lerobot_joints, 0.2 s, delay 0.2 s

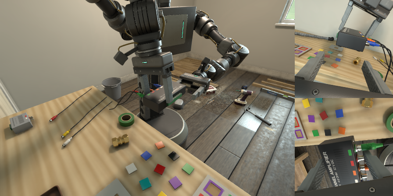R joints -40 137 34 100 -55 23 36, 563 -407 161, 22 6 -97, -94 -26 -23, 74. L joints 66 -1 -92 85 10 -15 -114, 538 -278 120, 35 -94 0, -94 -35 1, 76. Torso joints 606. Camera 867 -621 389, -73 43 -53, 52 85 -3
{"right_j1.pos": -40.5, "right_j2.pos": 136.8, "right_j3.pos": 34.1, "right_j4.pos": 100.3, "right_j5.pos": -54.6, "right_j6.pos": 22.5, "right_j7.pos": 36.3, "right_grip.pos": 67, "left_j1.pos": 66.2, "left_j2.pos": -0.8, "left_j3.pos": -91.7, "left_j4.pos": 85.2, "left_j5.pos": 10.0, "left_j6.pos": -14.7, "left_j7.pos": -114.0, "left_grip.pos": 69, "t1.pos": 606.0}

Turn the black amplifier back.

{"right_j1.pos": -35.0, "right_j2.pos": 128.7, "right_j3.pos": 33.0, "right_j4.pos": 111.2, "right_j5.pos": -62.3, "right_j6.pos": 14.5, "right_j7.pos": 57.9, "right_grip.pos": 59, "left_j1.pos": 65.3, "left_j2.pos": 7.5, "left_j3.pos": -92.4, "left_j4.pos": 96.9, "left_j5.pos": 11.1, "left_j6.pos": -17.6, "left_j7.pos": -115.8, "left_grip.pos": 69, "t1.pos": 606.1}
